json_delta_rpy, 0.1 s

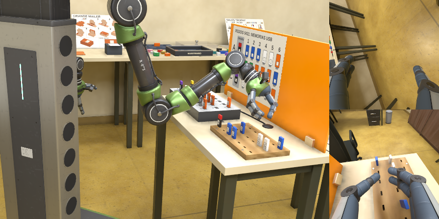R 215 -695 868, -68 -38 -62, -54 83 9, 17, tips 0 -18 145, 12 17 146, -12 17 146. L 510 221 700, 72 0 -69, -69 0 -72, 126, tips 0 75 145, 12 -74 147, -12 -74 147. Base. Camera -1029 -807 1263, 89 34 -31, 38 -93 5

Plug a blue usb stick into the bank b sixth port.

{"right": {"position": {"x": -12.7, "y": -14.0, "z": -4.1}, "rotation": {"roll": 0.2, "pitch": 0.3, "yaw": -0.1}}}
